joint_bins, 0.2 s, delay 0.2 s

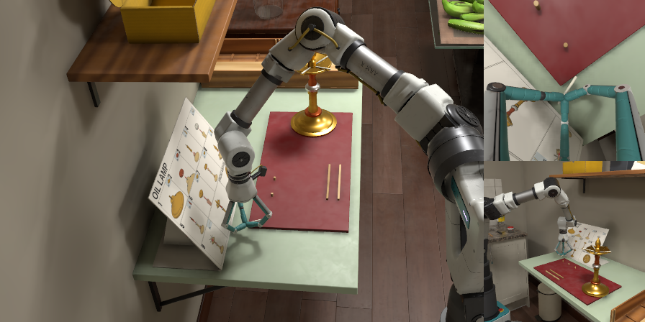R joints -54 134 13 94 -59 42 95, 508 -366 829, 1 0 -100, -21 98 0, 0, tips 0 -7 166, 5 4 167, -5 3 168. Torso joints 358. Base. Camera 421 855 2134, 5 -76 -65, -100 2 -10

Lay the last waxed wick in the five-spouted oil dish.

170 105 106 130 116 146 122 0 128 128 128 128 128 128 128 128 128 128 128 128 128
